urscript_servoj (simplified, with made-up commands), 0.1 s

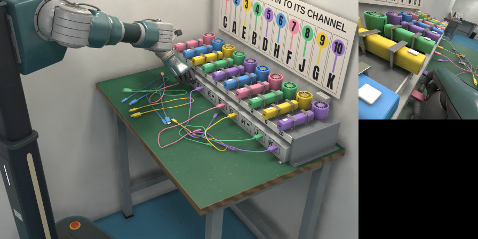R joints 69 7 -104 52 -132 97 -14, 641 -115 28, 36 -16 -92, -24 -97 8, 11, tips 17 29 106, 18 65 108, 7 46 63, -10 43 55, -22 42 51. Torso joints 757. Base. Camera -606 -1108 892, 64 54 -55, 64 -76 0
servoj([1.2110, 0.1150, -1.8108, 0.9048, -2.3093, 1.6871, -0.2367])
rq_move(225)
set_thumb([0.017, 0.029, 0.106])
set_index([0.018, 0.065, 0.108])
set_middle([0.007, 0.046, 0.063])
set_ring([-0.010, 0.043, 0.055])
set_little([-0.022, 0.042, 0.051])
set_torso([0.757])
set_base([0.000, 0.000, 0.0000])

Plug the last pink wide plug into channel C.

servoj([1.2131, 0.1204, -1.8104, 0.9158, -2.3082, 1.6923, -0.2336])
set_index([0.018, 0.066, 0.108])
set_middle([0.007, 0.045, 0.068])
set_ring([-0.010, 0.041, 0.059])
set_little([-0.021, 0.041, 0.055])
set_base([0.000, 0.000, -0.0005])
